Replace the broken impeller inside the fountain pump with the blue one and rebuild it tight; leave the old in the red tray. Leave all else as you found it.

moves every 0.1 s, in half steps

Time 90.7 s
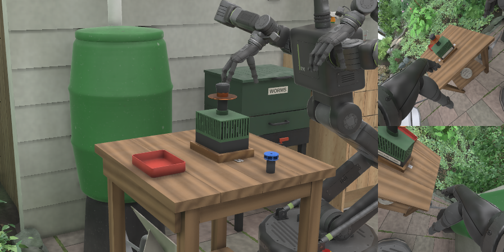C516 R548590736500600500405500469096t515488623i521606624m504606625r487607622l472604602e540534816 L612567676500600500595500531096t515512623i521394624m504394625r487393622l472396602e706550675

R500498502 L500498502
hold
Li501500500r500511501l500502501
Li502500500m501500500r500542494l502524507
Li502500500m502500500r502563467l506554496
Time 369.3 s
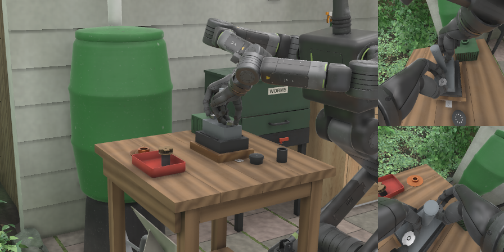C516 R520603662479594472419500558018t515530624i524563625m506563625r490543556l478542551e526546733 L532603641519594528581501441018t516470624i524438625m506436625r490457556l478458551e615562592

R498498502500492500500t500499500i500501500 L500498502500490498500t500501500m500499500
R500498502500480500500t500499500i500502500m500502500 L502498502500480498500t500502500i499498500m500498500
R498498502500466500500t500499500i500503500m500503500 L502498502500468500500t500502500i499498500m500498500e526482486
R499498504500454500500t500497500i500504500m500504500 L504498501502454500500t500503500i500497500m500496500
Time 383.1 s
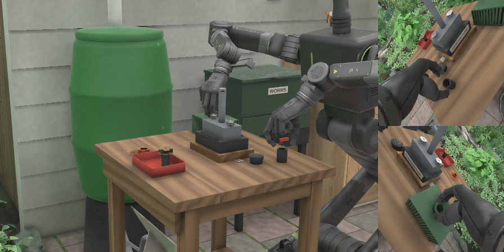C516 R523612702500600500442500419029t516524624i524568625m506569626r490540562l479539556e532552801 L571617631500600500600500509045t515484625i523424625m506423625r490460566l478460559e654553581

R500496500i499492498m500489496r500500497l500500498
R500492500r500500497l500500498
R500480500
R502464502r500501497l500501498
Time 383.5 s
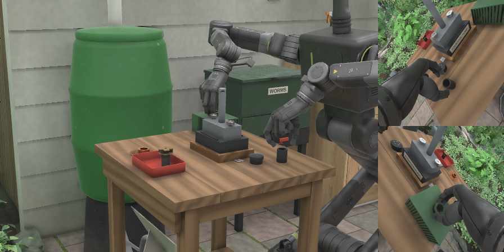C516 R523610702500600500442500419029t516524624i524568625m506569626r491540559l479539553e532552801 L571617631500600500600500509045t515484625i523424625m506423625r490460566l478460559e654553581

R502442500e507474503 Le498500500
R502416500t501520494e510460500
R503398495500498500500t501521494m499488496r499501499l500501499
R502384489i499491498r499501499
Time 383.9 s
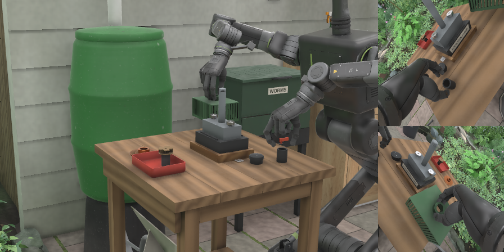C516 R523594702500600500442500418028t516525624i524568625m506569626r490541557l479541552e534546801 L570616631500600500600500509045t515484625i523424625m506423625r490460566l478460559e654553581

R503384483l500501499
R503386475
R504390462r500501499e497442456
R504394450e496438444
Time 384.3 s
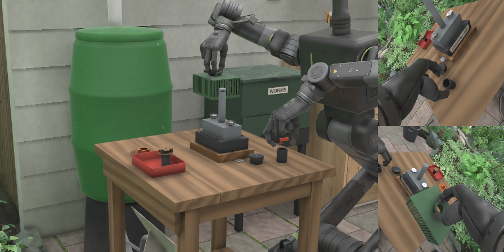C516 R523572696500600500443500418028t516525624i524567625m505569626r490542556l478541551e534536796 L570616631500600500600500509045t515484625i523424625m506423625r490460566l478460559e654553581

R506402440e496438431
R507412429e495444421
R507420417500498500500e497446411
R507434409e500452404
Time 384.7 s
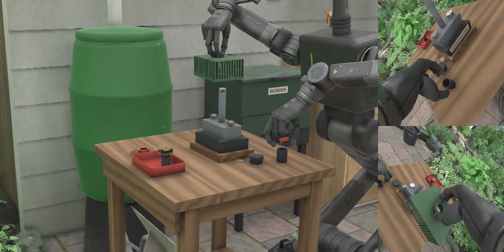C516 R524555681500600500443501418028t516525624i524567625m505569626r490542556l478541551e533525781 L571617631501600500600499509045t515484625i523424625m506423625r490460566l478460559e654553581

R507446400e503458399
R508460394e506466394
R507484398e505480399
R508506402e505492407 L502498502
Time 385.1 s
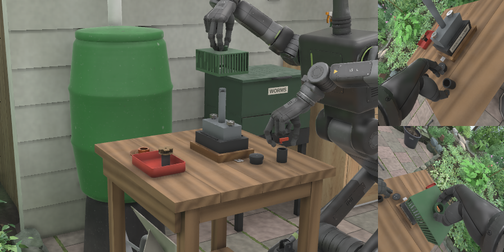C516 R526549660500600501444501417028t516525624i524567625m505569626r490542556l478541551e534517760 L571616631500600500600500509045t515484625i523424625m506423625r490460566l478460559e654553581

R505532425e500506431
R503552456e492518463
R501560485e487522488
R502558500e488518503
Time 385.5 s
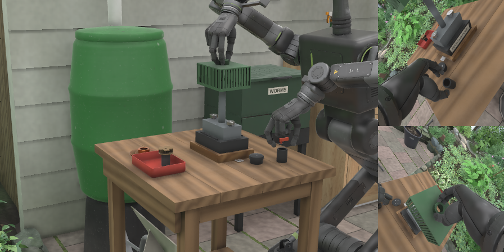C516 R526560651500600501443501418028t516525624i524567625m505569626r490542556l478541551e533520750 L571617631500600500600500509045t515484625i523424625m506423625r490460566l478460559e654553581

R501554504
R501550504
R501544504
R501530504
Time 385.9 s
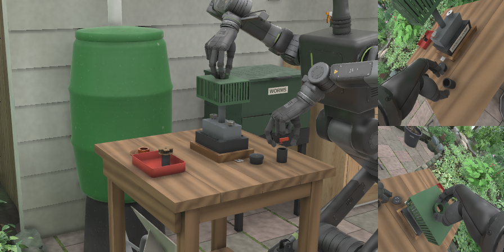C516 R526569652500600500443500418028t516525624i524567625m505569626r490542556l478541551e531523751 L571617631500600500600500509045t515484625i523424625m506423625r490460566l478460559e654553581

R500518502
R500510502
hold
R501500504t500520495m501488496r500501500
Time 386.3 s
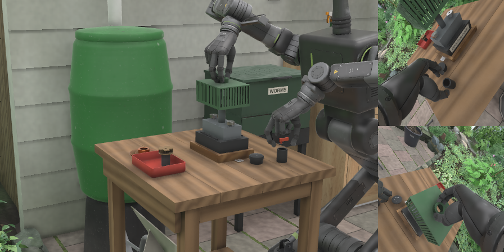C516 R526572651500600500443500418028t516525624i524567625m505569626r490542556l478541551e530525751 L571617631500600500600500509045t515484625i523424625m506423625r490460566l478460559e654553581

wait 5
R501496504
hold
hold
R501496504
hold
hold
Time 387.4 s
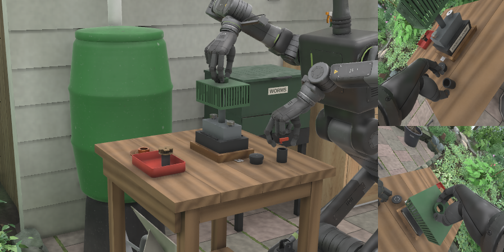C516 R526572652500600500443500418028t515525625i524567625m507569626r490543556l478541551e530525751 L571617631500600500600500509045t515484625i523424625m506423625r490460566l478460559e654553581

R500504502500496502500 L501510506t500497499i500501500m500501500
R502514500500494502500 L502524508t500490498i500504499m500504499r500500499l501500499
R502528500 L501528506t500497500i500501500m500501500r500501500l500501500
R502538502 L501524504t500492499i500504500m500504499r500500499l500500499
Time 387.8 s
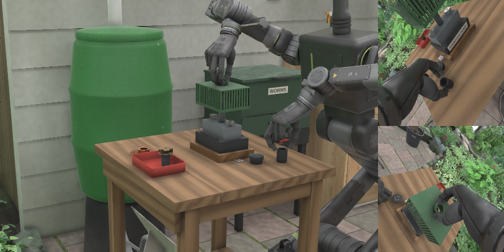C516 R526574652499600501446500416028t515525625i524567625m507569626r490543556l478541551e529526751 L571620631500600500600500509037t516478624i523426625m506425625r490460565l479461559e653555581

R501546504e493514497 L500514502t499504501i500499501m500500501r500500501l500500501
R501550504e493514497 L500510502
R500550502 L500502502
R503552503 Lt500502500
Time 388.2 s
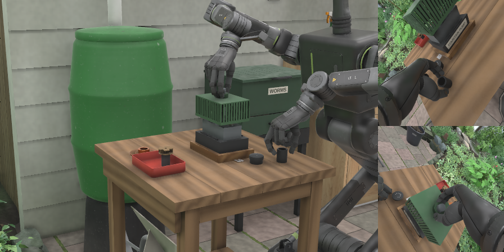C516 R526585651499600501446500416028t515525625i524567625m507569626r490543556l478541551e528529750 L571623631500600500600500509040t515481625i524425626m506426626r490460566l479461560e652556581

R501550504
R501546504
R500532502t502520494
R500524502
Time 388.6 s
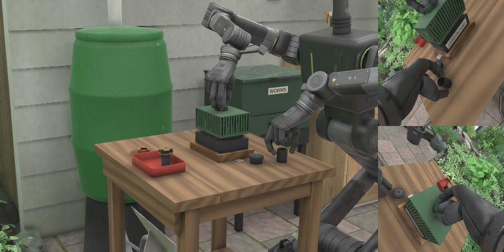C516 R526594652499600501446500416028t515525624i524567625m507569626r490543556l478541551e526534750 L571623631500600500600500509041t515481624i524425626m506426626r490460566l479461560e652556581

R500514502
R500508502
hold
hold
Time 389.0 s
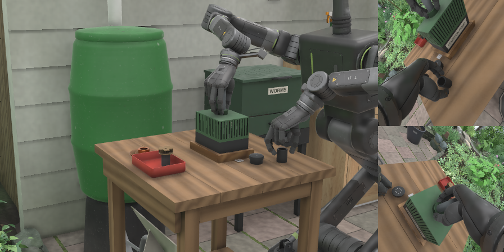C516 R526597651499600501446500416028t516525624i524567625m507569626r490543556l478541551e526535749 L571623631500600500600500509041t515481624i524425626m506426626r490460566l479461560e652556581

hold
Rt500510498i499496499m500494498 Lt500495500i500506500m500506500
Rt499500500i500499500m500499500
Rt500499500i500501500m500501500 Lt500495500i500506500m500506500
R503498503t500499500i500502500m500502500 Lt500496500i500506500m500506500
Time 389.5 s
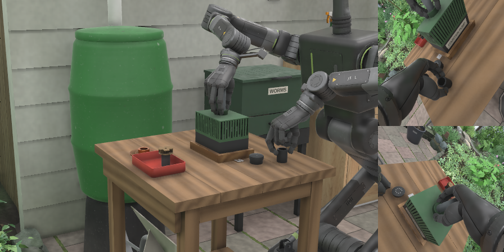C516 R526597651499600501446500416031t516522625i524568625m507570626r490543556l478541551e526535749 L571623631500600500600500509030t515476624i524431626m506431626r490460566l479461560e652556581

Rt500499500i500503500m500502500 Lt500496500i500506500m500506500
Rt500498500i500503500m500503500 Lt500501500i500507500m500501500
R500498502t500493500i500508500m500508500r500498503l500500502 Lt501494499i500503499m500503499
Ri499508500m500507499r500499503l500499503 Lt501485496i499505498m500506497r500500497l500500498
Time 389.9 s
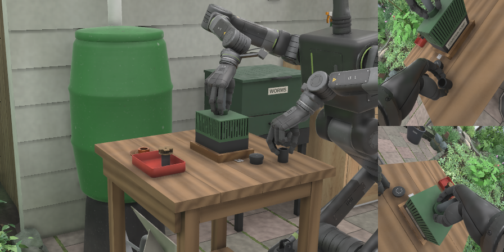C516 R526597652499600500446500416039t516520625i524573625m507574626r490543557l478541551e526535749 L571623631500600500600500509027t515477625i524436626m506434626r490460566l479461560e652556581

Rr500498506l501498506 Lt502482496m500507497l501500497
Rt499498500r500500504 Lt501485496i499506498r500500497
Rr500500504l500500503 Lt501485496i499508498m499508497r500500497l501499497
Rr500500502l500500502 Lt501485496r500500497
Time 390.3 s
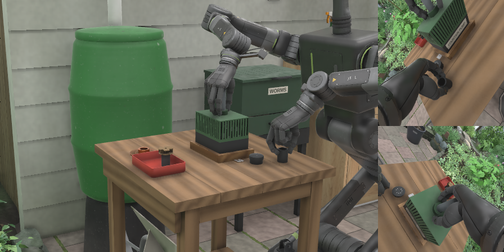C516 R526597651499600501446500416049t515515625i524578625m507579625r490541563l479539557e526535749 L571623631500600500600500509025t515474624i524435626m506434626r490460562l479460556e652556581

R500488502r500500502l500500502 Lt502484496m499509497r500500497l500500498
R500474502e506484501 Li499509497m500509497r500500497l500500498
R500448502r500499501e511472504 L500496502l500500498
R501426504r500499501e514466507 L502492502t502483496r500499498l500499498
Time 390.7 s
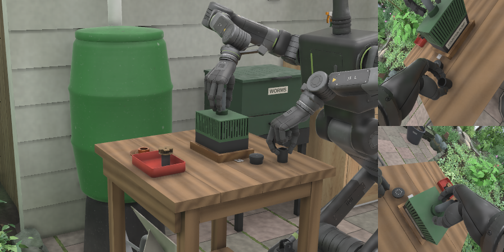C516 R526593651499600501446500416049t515515625i524578625m507579625r490541565l478539559e527532750 L571623631500600500600499509024t515475624i525436625m506435625r490460559l479460553e652556581

R500408502 L500484502r500499498l500499498
R501410504 L500476502t502482496i498509498
R492428502r500500501 L498458502t502481495r499499499l500499499
R478456501500502500500 L499440504m500509497e507470503
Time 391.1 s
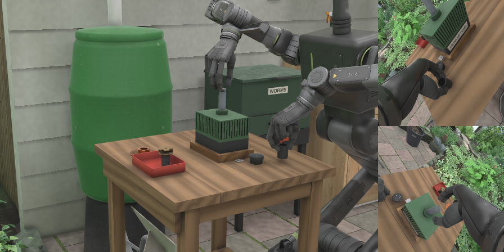C516 R526577652499600500446500416049t515515625i524578625m507579625r490540566l478539559e529526751 L571620631500600500600500509024t515474624i524436626m506435626r490459557l478459552e653554581

R453488500500506500500 L493420508i498510497m500510496r500499499e501456506
R426518499500510500500 L484408510e491454506
R406540500500512500500 L470404514t502480494r500498499e480448510
R398552499500514500500 L461406520
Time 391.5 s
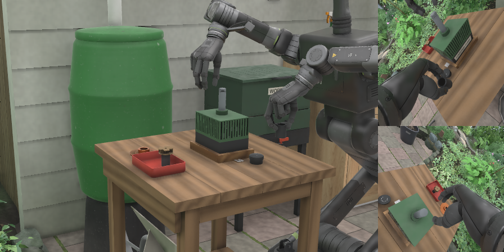C516 R513578651500600501441500419049t515515625i524578625m507579625r490540566l478539559e528530750 L568602633500600500600500509024t515474624i524436626m507435626r490458556l478458551e652546583

R397558497498516500500e486540483 L452412525t503479494m499510496
R399560497498520500500e489538476 L447416528i498511497
R403562498498520502500e489542470 L441420531
R407566497500520502500e493546467 L435424532
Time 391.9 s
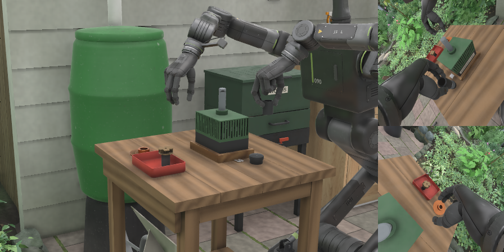C516 R493590650500600500432500427049t515515625i524578625m507579625r490540566l478539559e525538745 L557586637501600500600499509024t515474624i524435626m506435625r490457556l478458551e642535587

R408572499500518500500e494550460 L426426536
R409572497498518500500e495558456 L417426540498500502500
R416576498498518502500e498562453 L413434543
R424578498498516502500e501564449 L413440543
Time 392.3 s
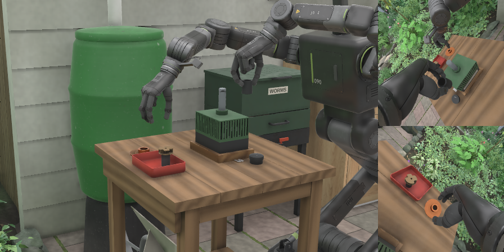C516 R474605649500600501423501436049t515515625i524578625m507579625r490540566l478539559e524549737 L541572645500600500600500509024t515474624i524435626m506435625r490457556l478458551e627527596

R440576496498512502500e506560452 L419452540
R461568500498508500500e507552464 L433476533
R481552498498506500500 L454496522
R494534499 L478510511
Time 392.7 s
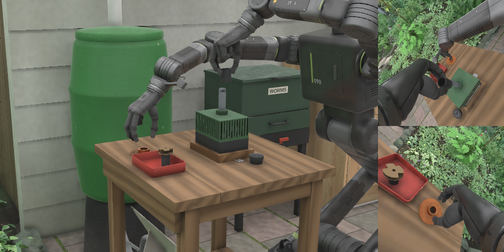C516 R465619649501600500419500442049t515515625i524578625m507579625r490540566l478539559e525558730 L527566651500600500600500509024t515474624i524435626m506435625r490457556l478458551e614524605

R502520500500502502500 L495516503
R502510502 L500514500
R502506502
R502502502
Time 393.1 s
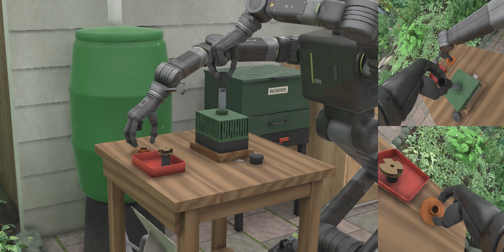C516 R464622649500600500418500442049t515515625i524578625m507579625r490540566l478539559e525560730 L526569652500600500600500509024t515474624i524435626m506435625r490457556l478458551e613525605

L502498502
hold
hold
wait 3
R504496501
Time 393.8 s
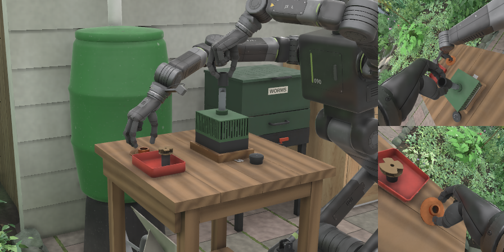C516 R464623649500600500418500442049t515515625i524578625m507579625r490540566l478539559e525561729 L526569652500600500600500509024t515474624i524435626m506435625r490457556l478458551e613525605

hold
hold
hold
R504508501t500503500i500498500m500498500 L502502502502500500500
R506518501t500505499r500500499 L500506500
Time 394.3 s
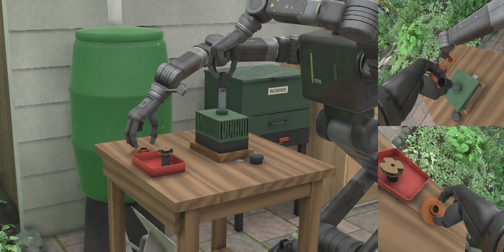C516 R465624649500600500418500442046t515516625i523577625m507578625r490540566l478539559e525561730 L526569652500600501600500509024t515474624i524435626m506435625r490457556l478458551e613525605

R506522501t500502500r499500500 L500518500502500502500
R504518501 L500528500
R502512502t500499500 L502542502
R502506502 L502550502
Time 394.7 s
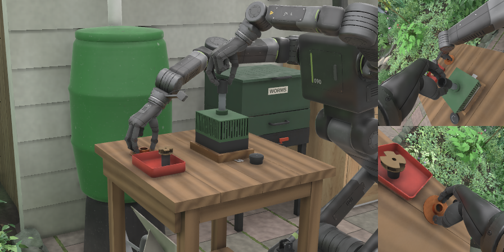C516 R465627649500600500418500442044t515517624i523577625m507577625r489540566l478539559e525563729 L526576652499600501600501509024t515474624i524435626m506435625r490457556l478458551e613528603

Rr501500500 L502556502e492522493
L502554502e493518495
L502542502t502479494i498512496m500509497
L502526502
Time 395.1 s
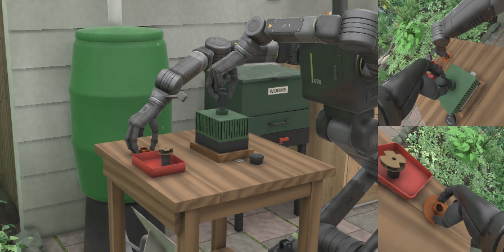C516 R465628649500600500418500442044t515517624i523577625m507577625r490540566l478539559e525563729 L526586652499600501600501509024t515474624i524436626m506435626r490457556l478458551e612532602

R502498502 L502516500
L502510500
hold
hold
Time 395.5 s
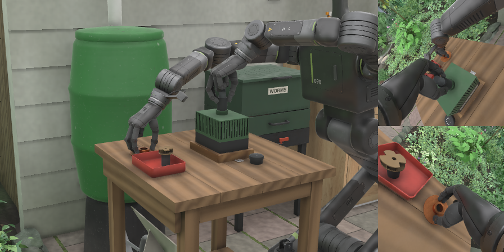C516 R465628649500600500418500442044t515517624i523577625m507577625r490540566l478539559e525563729 L526588652499600501600501509024t515474624i524436626m506435626r490457556l478458551e611533602

hold
Rt500505500i500495500m500495500 Lt501489497i499506498m500505498
L502498502t501500500i500501500m500501500
Ri500495500m500495500 Lt500501500i500499500m500499500
Rt500504500i500495500m500495500 Lt500501500i500498500m500498500
